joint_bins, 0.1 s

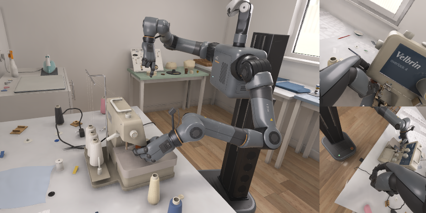R joints 83 52 -53 109 97 -101 -30, 520 -90 1073, 22 -52 -83, -16 82 -55, 0, tips 35 77 95, 30 110 121, 6 40 65, -13 38 60. L joints -9 32 9 115 32 -50 82, 573 397 862, 60 -60 -53, -60 -77 21, 6, tips 17 -30 123, 25 -60 125, 6 -45 64, -14 -43 57. Torso joints 594. Base. Camera 604 1051 1312, -14 -91 -38, -99 12 6

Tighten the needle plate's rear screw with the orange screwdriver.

128 128 128 128 128 128 128 0 128 128 128 128 128 128 128 128 128 128 128 128 129 139 130 122 155 129 110 0 128 128 128 128 128 128 128 128 128 128 128 128 128 128 128 128
